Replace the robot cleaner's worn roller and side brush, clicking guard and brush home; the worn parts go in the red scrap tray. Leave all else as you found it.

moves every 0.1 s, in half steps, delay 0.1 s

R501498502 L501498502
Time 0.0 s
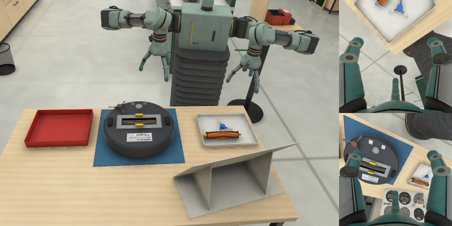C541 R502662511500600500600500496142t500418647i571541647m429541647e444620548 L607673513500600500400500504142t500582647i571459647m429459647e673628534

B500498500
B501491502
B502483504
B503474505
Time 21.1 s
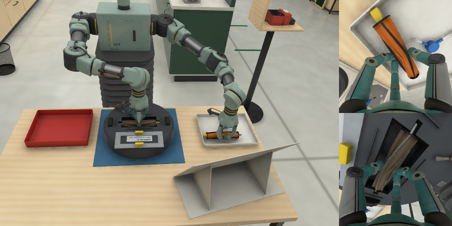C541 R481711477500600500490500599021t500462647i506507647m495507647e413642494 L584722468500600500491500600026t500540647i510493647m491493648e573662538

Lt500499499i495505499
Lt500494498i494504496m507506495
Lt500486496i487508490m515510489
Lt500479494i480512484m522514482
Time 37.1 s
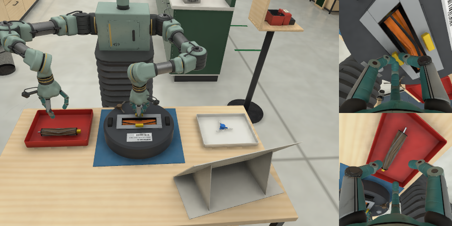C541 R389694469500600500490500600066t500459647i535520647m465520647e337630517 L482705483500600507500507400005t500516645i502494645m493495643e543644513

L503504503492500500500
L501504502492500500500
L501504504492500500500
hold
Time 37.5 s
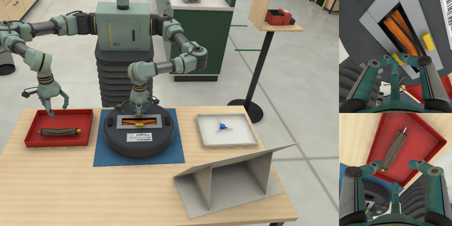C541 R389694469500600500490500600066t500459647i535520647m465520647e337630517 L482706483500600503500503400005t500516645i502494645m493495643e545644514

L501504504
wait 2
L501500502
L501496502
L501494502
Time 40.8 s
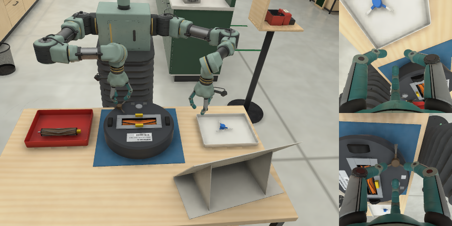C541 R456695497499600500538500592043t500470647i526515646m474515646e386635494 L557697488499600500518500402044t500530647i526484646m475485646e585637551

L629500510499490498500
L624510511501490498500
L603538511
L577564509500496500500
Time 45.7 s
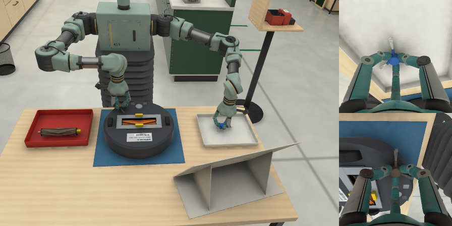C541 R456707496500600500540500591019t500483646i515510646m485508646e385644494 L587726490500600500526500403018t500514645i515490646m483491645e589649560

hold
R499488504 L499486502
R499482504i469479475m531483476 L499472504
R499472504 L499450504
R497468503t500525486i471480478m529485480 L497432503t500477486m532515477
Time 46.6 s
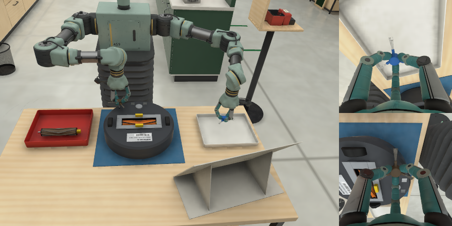C541 R456698497500600500540500591020t500482647i517509647m485509646e385639494 L587712490500600499526500403018t500514645i516490646m483491645e590644561

hold
Rt500522489i474484483m523487485
hold
R496498501t500523487i472485481m523484483 L498494501
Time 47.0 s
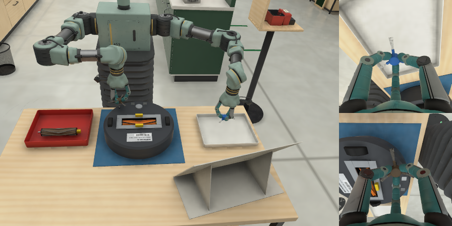C541 R456697497500600501540500591019t500483647i517508647m487510646e385637494 L587711490500600500526500403018t500514645i516490646m483491645e590643561

R480498498i471485480m523483483 L498480501m532515477
R458498495t500523487m524483483 L496462501
R426498490t500524486i470484479m524482482 L491442503
R402496487i470484478 L480432504
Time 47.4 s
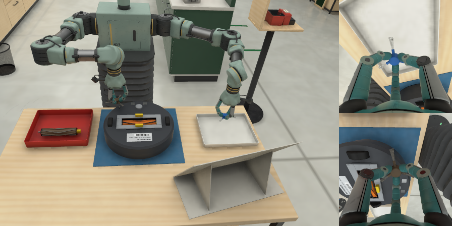C541 R451697496500600501540500591019t500483647i517508646m487510646e382637495 L587708490500600500526500403018t500514645i516490646m483490645e590642561

R384496483t500525486i469484478m525481481 L452438506
R376498481t500525485i468484477m526481480 L421454505
R374498480 L394472505
R374498480t501526484i468483476m527480479 L377486506
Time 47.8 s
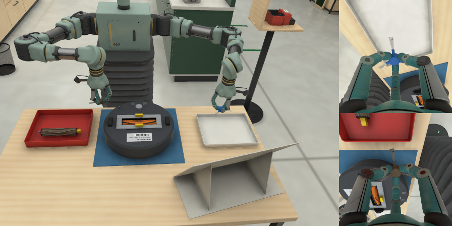C541 R432697492500600500540500591019t500483647i517508646m486510646e364637500 L578698491500600499526499403018t500514645i516491646m483490645e590638561

R374498480i467483475m527480478 L370494506
R374498480t501527484i467482475m528480478 L368498508
R374498482i467482474 L366498507
R374498482 L366498507
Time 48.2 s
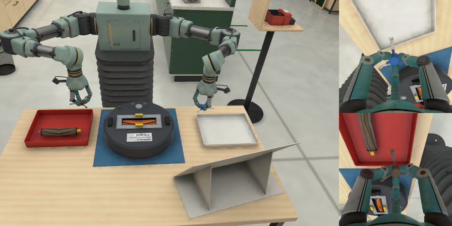C541 R409697489500600501540499591019t500483646i516508646m486510646e345636510 L555697492500600500526499403018t500514645i516491646m483490645e588638556

R374500480 L366496507i468518476m533515477
R377508479 L368498508
R390534483t501527483m528479477 L368498508e448502425
R412562488 L368498508e440498423
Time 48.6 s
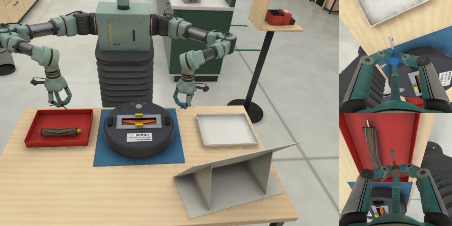C541 R387698485500600501540499591019t500483646i516508646m486510646e331636523 L532697493500600500526500403018t500514645i516490646m484489645e582639545

R444592493e481538521 L368498508e432500421
R471604498 L370498508e426510421
R492594500 L370496506e416512420
R501576502 L370498506e409512422
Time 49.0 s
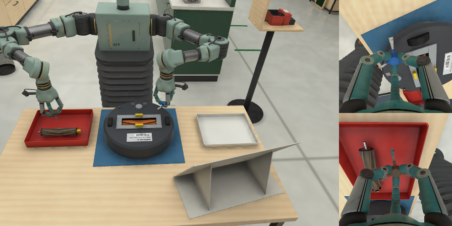C541 R378714483500600501540499592019t500483646i516508646m486509646e325642529 L508697494500600500526500403018t500514645i516490646m484489645e570639532

R503556503t501527484i466483475m527479478 L370500508e401510426
R503542503 L370498508t500478487i468517476m531517477
R501526502 L369498510
Rt501521489i474486483m522484485 L372496509
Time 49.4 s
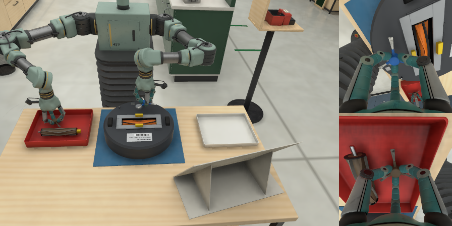C541 R378725484500600501540499591018t500483646i515509646m485509646e326647528 L485698495500600500526500403018t500514645i515490646m484489645e554641519

R501496502t500507497i491495496m508494496 L374498507
R501494502t500499500i501500500m500501500 L383500508
Rt500498500i502501500m499501500 L401498507
Rt500497500i503501500m498501500 L425498506
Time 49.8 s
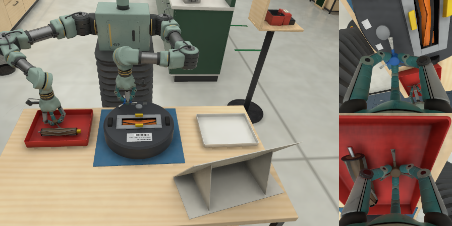C541 R378726484500600501540500591023t500481647i517510647m484510647e326648528 L463698496500600500526500403018t500514645i515490646m484489645e534642510

Rt500497499i503501499m497501499 L459498504
Rt500490500i509505500m491505500 L482498503
Rt500491500i507504500
hold
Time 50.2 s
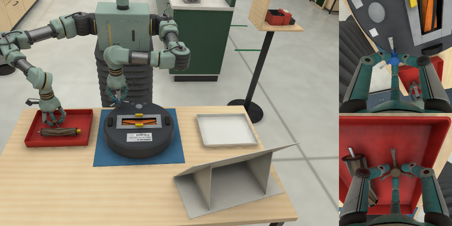C541 R378726483500600501540500591036t500474647i523513646m478513646e326648528 L455698496500600500526500403018t500514645i515490646m484489645e524642507

hold
Rm499500500
hold
R503496503 L506498502
L508498502m532518476
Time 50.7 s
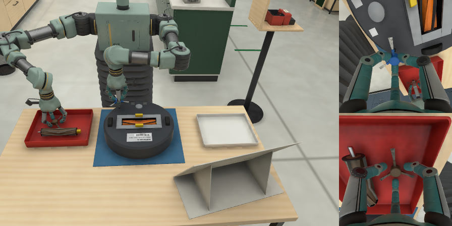C541 R378726483500600500540500591044t500470647i526515646m474515647e326648528 L455698496500600500526500403018t500514645i515490646m484489645e524642507

hold
hold
hold
R501478502 L501512502
R501458502t500496500i504502500m497502500 L501524502
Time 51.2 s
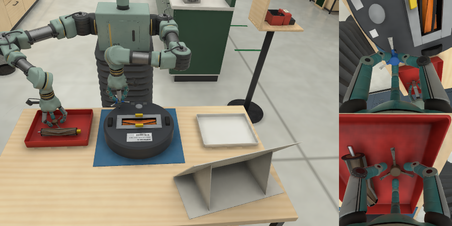C541 R378725484500600501540500591044t500470647i526515646m474515647e327648528 L456698496500600500526500403018t500514645i515490646m484490645e525642507

R501434502t500488500i511507500m489506500 L501530502
R503416503t500480500i518510500m483510500 L501526502
R503396503t500476500i522513500m478513500 L501522502
R501384502t500474500i523514500m477514500 L501518502
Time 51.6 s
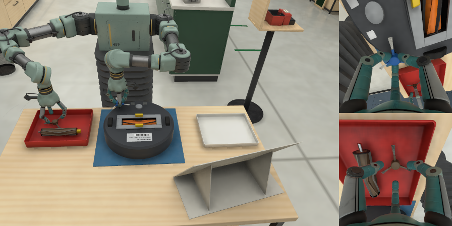C541 R378716484500600500540500591066t500458647i535520647m465520647e326644529 L456702496500600500526500403018t500514645i515490646m484490645e525645507

R501378502t500475500i524514500m476514500 L501514502
R501380502500500500500t500479500i521512499m478513499 L501514502
R501398502t500487500i514508499m486508499 L503514503
R501424502t500491499 L501516502
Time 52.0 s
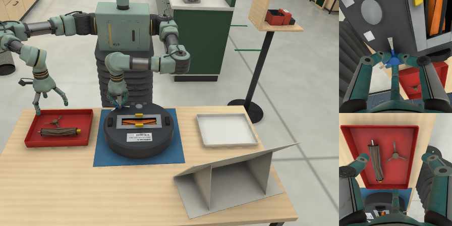C541 R378696484500600500541500591133t500426647i564537647m435537647e325635530 L456705496500600500526500403018t500514645i515490645m484490645e525647507

R502456501t500495499 L501510502
Rt500498499
hold
R501496502t500501500
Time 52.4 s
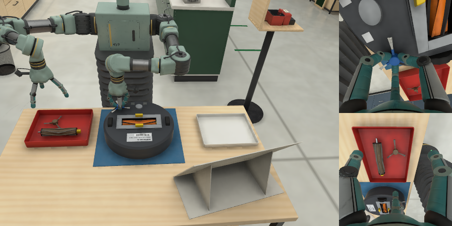C541 R378686483500600500541500591142t500417646i571541646m429541647e325631530 L456707496500600500526500403018t500514645i515490645m484490645e525648507

hold
hold
L501500504
L501498504
L501496504
L501494504
hold
L501494504
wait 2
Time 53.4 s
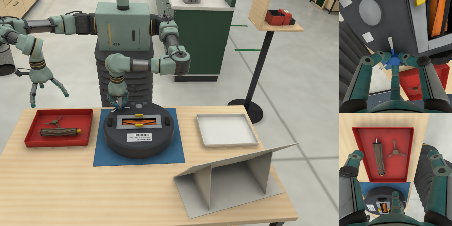C541 R378686483500600500541500591142t500418646i571541646m429541647e325631530 L456707496500600500526500403018t500515646i515490646m484490645e525648507

hold
L501498502t500483491i475514484m525513484
L501496502t500494498i491505496m509505496
Lt500501500i501500500m499500500
L501494502t500502500i502499500m499499500
L501492502t500502499i502498500m498498500
L501476502t500503499i503498499m497498499
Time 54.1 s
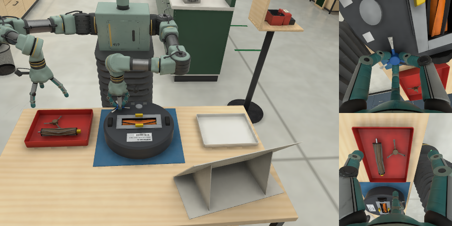C541 R378686484500600500541500591142t500418646i571541646m429541647e325631530 L456706496500600500526500403024t500518646i517489646m481489646e525648507

L503456503t500505500i503498500m497498500
L510432503t500513501i510495501m490494501
L522418505t500520501i517491501m483490501
L550412509t500525501i522488501m478487501
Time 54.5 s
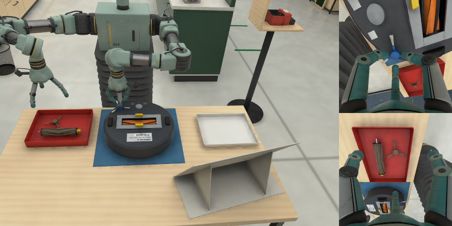C541 R378686484500600500541500591142t500418646i571541646m429541647e325631530 L456699496500600500526500403040t500527647i524485646m475485646e526643507

L578414511t500527500i524487500m476486500
L599418512t500527500i525486500m475486500e586452533
L603424513t500527499i525486499m475486499
L588436512t500525499i522487499m479488499
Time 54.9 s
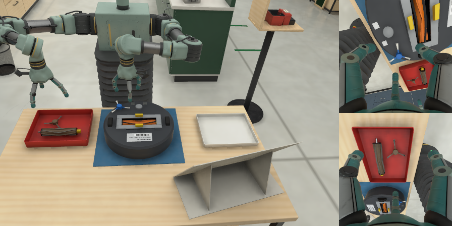C541 R378686484500600500541500591142t500418646i571541646m429541647e325631530 L470684497500600499526499403108t500562647i553469648m446468647e536633511

L566452510t500515499i514492499
L538472507t500507500
Lt500502500
hold
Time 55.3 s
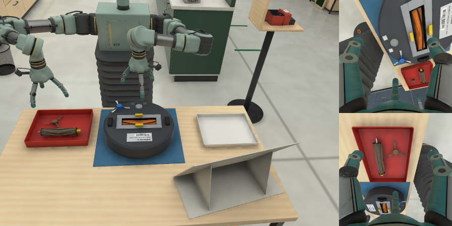C541 R378686484500600500541500591142t500418646i571541646m429541647e325631530 L480676499500600500526500403142t500582647i571459646m429459646e547628517

L501498502
hold
hold
hold
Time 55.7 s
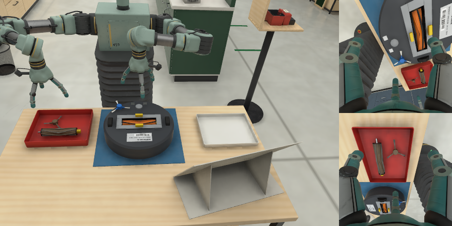C541 R378686483500600500541500591142t500418646i571541646m429541647e325631530 L480676499500600500526500403142t500582647i571459646m429459646e548627517

hold
hold
hold
hold
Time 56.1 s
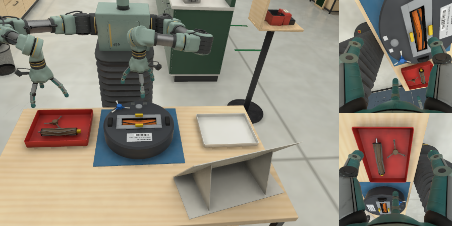C541 R378686484500600500541500591142t500418646i571541646m429541647e325631530 L480676499500600500526500403142t500582647i571459646m429459646e548627517

done
